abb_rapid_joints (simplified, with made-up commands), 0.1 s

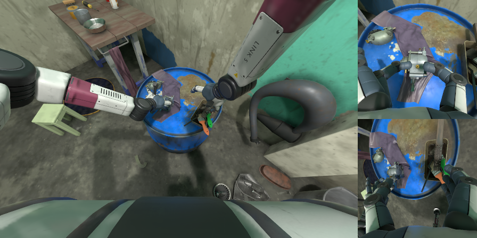R joints 168 -14 7 119 165 -20 -28, 672 -115 221, 46 16 -87, -41 -84 -36, 109, tips 0 -64 145, 23 63 147, 0 62 147, -23 62 147. L joints 121 27 48 98 -2 44 26, 755 87 119, 73 -30 -62, -38 -93 0, 21, tips 0 20 129, 23 -102 129, 0 -18 131, -23 -102 129. Torso joints 12. Camera 328 0 666, 47 0 -88, 1 -100 0
T_ROB_R: MoveAbsJ [167.9,-14.4,6.6,119.0,164.9,-20.2,-28.5], v10, fine, tool0;
T_ROB_R: g_MoveTo 108.9;
T_ROB_R: Set_thumb [0.0,-64.1,145.4];
T_ROB_R: Set_index [23.0,62.5,147.0];
T_ROB_R: Set_middle [0.0,62.5,147.0];
T_ROB_R: Set_ring [-23.0,62.5,147.0];
T_ROB_L: MoveAbsJ [121.0,26.6,48.2,98.1,-2.2,43.5,25.7], v10, fine, tool0;
T_ROB_L: g_MoveTo 20.6;
T_ROB_L: Set_thumb [0.0,20.1,129.1];
T_ROB_L: Set_index [23.0,-102.1,129.2];
T_ROB_L: Set_middle [0.0,-18.3,130.5];
T_ROB_L: Set_ring [-23.0,-102.1,129.2];
Set_torso [12.0];

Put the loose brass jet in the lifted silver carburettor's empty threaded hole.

T_ROB_R: g_MoveTo 109.5;
T_ROB_R: Set_thumb [0.0,-64.4,145.3];
T_ROB_R: Set_index [23.0,62.8,146.9];
T_ROB_R: Set_middle [0.0,62.8,146.9];
T_ROB_R: Set_ring [-23.0,62.8,146.9];
T_ROB_L: MoveAbsJ [127.6,22.7,43.9,97.1,13.8,38.0,19.9], v300, fine, tool0;
T_ROB_L: Set_thumb [0.0,20.0,129.1];
T_ROB_L: Set_index [23.0,-102.2,129.1];
T_ROB_L: Set_middle [0.0,-18.4,130.4];
T_ROB_L: Set_ring [-23.0,-102.2,129.1];
